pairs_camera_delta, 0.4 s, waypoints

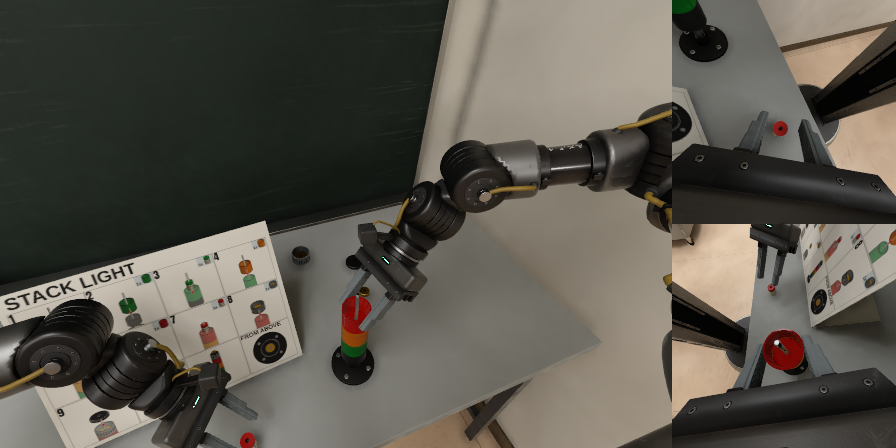R 36 148 540, -54 80 25, -54 -56 63, 49. L -151 335 508, 63 67 39, -22 64 -74, 43. Base. Head -17 41. Camera 659, 0 -75 -66

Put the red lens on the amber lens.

R: position x=-1 y=+3 z=+4 rotation rx=-0.1 ry=+6.6 rz=+5.5 grip=-7 | L: rotation rx=-0.1 ry=+0.1 rz=+0.0 | base forward=+0 left=+0 turn_left=+0.0 | head pan=+0.1 tilt=+0.0
